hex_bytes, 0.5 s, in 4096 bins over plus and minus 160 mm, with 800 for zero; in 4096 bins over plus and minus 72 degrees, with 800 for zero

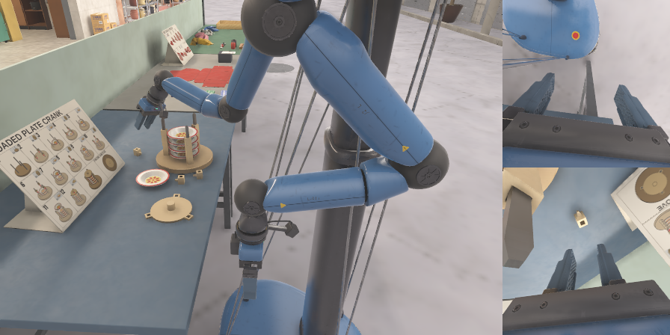R -432 544 1274, -51 85 11, -58 -25 -78, 35. L 8 618 563, 0 100 0, -6 0 -100, 94. Base. Camera 681, 1 50 87, 100 -1 0

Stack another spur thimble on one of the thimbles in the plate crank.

89B845C038FF8826F8A09800800800800800800000800800800
